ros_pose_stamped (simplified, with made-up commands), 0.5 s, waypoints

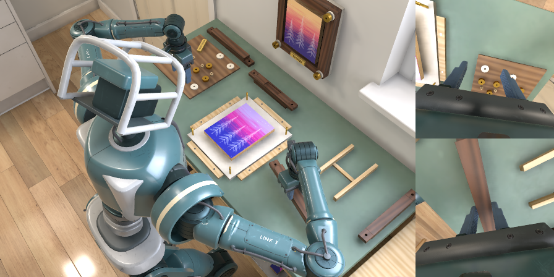R 384 -248 68, 0 1 -100, 98 -21 0, 29. L 366 331 128, -1 -1 -100, -3 100 -1, 70. Base. Camera -145 -674 1261, 30 51 -81, 81 -58 -7
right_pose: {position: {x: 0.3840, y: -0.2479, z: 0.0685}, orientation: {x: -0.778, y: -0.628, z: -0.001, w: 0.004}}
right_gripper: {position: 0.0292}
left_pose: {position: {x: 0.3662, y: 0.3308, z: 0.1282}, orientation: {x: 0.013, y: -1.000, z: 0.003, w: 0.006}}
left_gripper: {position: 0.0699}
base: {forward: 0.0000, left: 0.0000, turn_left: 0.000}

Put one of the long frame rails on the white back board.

right_pose: {position: {x: 0.3951, y: -0.1692, z: 0.0997}, orientation: {x: -0.518, y: -0.855, z: -0.004, w: 0.005}}
right_gripper: {position: 0.0202}
left_pose: {position: {x: 0.3662, y: 0.3309, z: 0.1281}, orientation: {x: 0.014, y: -1.000, z: 0.003, w: 0.006}}
base: {forward: 0.0000, left: -0.0001, turn_left: 0.000}
